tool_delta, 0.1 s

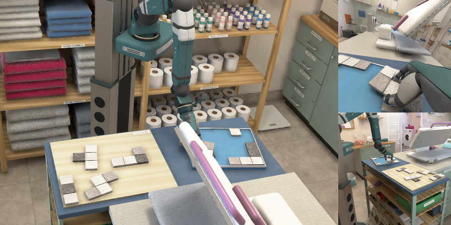R 240 1187 1502, 45 89 -4, -9 0 -100, 26, tips 16 19 124, 15 74 125, 7 45 63. Base. Camera 2099, 6 57 82, 100 -10 0

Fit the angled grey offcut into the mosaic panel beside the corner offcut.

R555481528506500489485t501520496i502480495m500500500 B500500500
